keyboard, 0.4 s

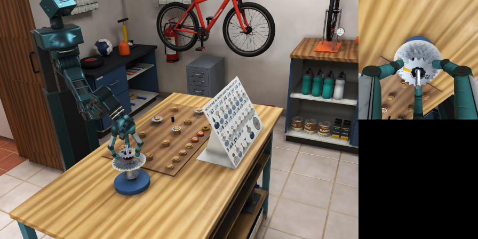R -252 688 1124, 0 100 0, -92 0 39, 71, tips 0 -44 152, 37 22 152, -38 22 152. Base. Camera 849, -3 45 89, 100 7 0

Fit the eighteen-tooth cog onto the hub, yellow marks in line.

> f2 x15
